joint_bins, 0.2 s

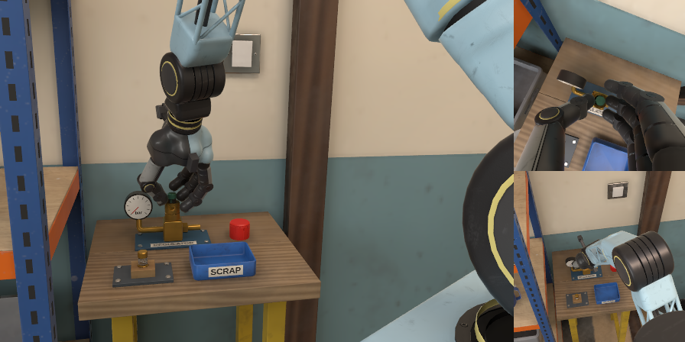R joints 5 33 -5 112 -4 6 96, 794 -119 104, 48 -14 -87, -19 -98 6, 18, tips 0 -20 176, 30 16 178, 0 21 179, -30 17 178. Torso joints 479. Camera -7 376 398, 72 -65 -25, -66 -75 3

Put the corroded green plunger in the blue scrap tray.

128 128 128 128 128 128 128 19 128 128 128 128 128 128 128 127 128 128 128 128 128
